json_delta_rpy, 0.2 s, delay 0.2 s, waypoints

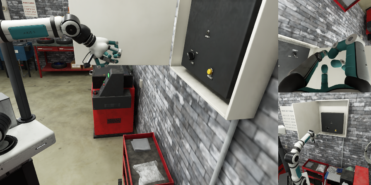R 382 466 1574, 31 69 -65, -56 69 46, 19, tips 0 3 145, 24 -7 111, 14 20 111, -15 21 112, -25 -8 109. Camera 930 -168 1823, -48 76 -44, 83 56 5

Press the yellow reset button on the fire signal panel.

{"arm": {"position": {"x": 41.7, "y": 6.8, "z": 5.4}, "rotation": {"roll": 0.6, "pitch": -4.4, "yaw": -4.9}, "grip": 0.13, "thumb": {"thumb_x": 0.0, "thumb_y": -1.9, "thumb_z": 0.7}, "index": {"index_x": 2.0, "index_y": -1.2, "index_z": -2.2}, "middle": {"middle_x": 1.4, "middle_y": 1.9, "middle_z": -2.8}, "ring": {"ring_x": -0.7, "ring_y": 1.6, "ring_z": -3.8}, "little": {"little_x": -1.1, "little_y": -0.3, "little_z": -0.8}}}
